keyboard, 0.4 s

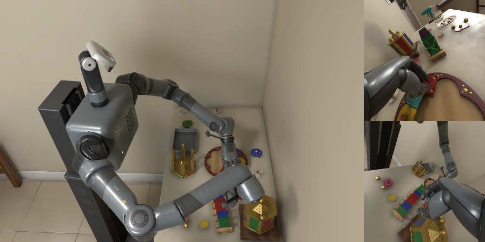R 117 1045 698, 0 100 0, -31 0 95, 21, tips 17 28 124, 25 66 125, 6 65 124, -13 40 66. L 136 1233 1002, -6 99 -10, -21 8 97, 5, tips 17 -36 123, 24 -57 125, 6 -57 124, -14 -42 57. Base. Camera 2050, -4 67 74, 100 6 0

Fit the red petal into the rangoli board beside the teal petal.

L> d1 f3 w1 i1 q1 l1 x5
